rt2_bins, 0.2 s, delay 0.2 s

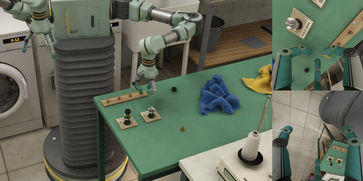R 262 -193 258, 0 0 -100, 0 100 0, 142, tips 0 -82 147, 71 41 147, -71 41 147. L 419 254 79, 1 0 -100, -24 -97 0, 30, tips 0 24 132, 20 -11 131, -19 -11 132. Camera 1793 -159 1118, -78 21 -59, 23 97 4

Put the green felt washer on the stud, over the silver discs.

0 128 128 128 128 128 128 0 128 128 128 128 128 128 128 128 128 113 128 116 128 128 128 198 128 128 128 128 128 128 128 128 128
